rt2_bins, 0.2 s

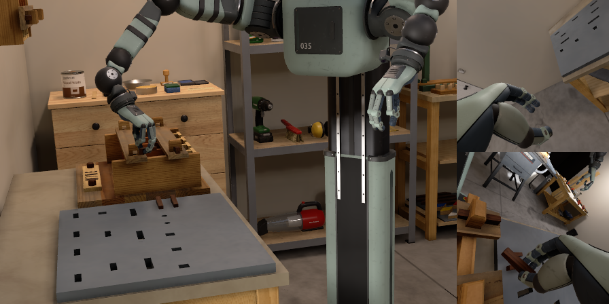R 500 -311 157, 0 0 -100, -4 100 0, 8, tips 13 28 104, 20 48 106, 5 49 105, -9 36 47. L 473 347 269, 0 0 -100, -98 19 0, 35, tips 13 -16 104, 20 -63 105, 5 -63 105, -8 -34 55. Base. Camera 1725 906 540, -77 -59 -23, -60 80 -5

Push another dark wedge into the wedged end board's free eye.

0 135 120 127 127 127 177 255 128 128 128 128 128 128 128 128 128 128 128 128 128 128 128 128 128 128 146 128 128 128 128 128 128 128 128 128 128 128 128 128 128 128
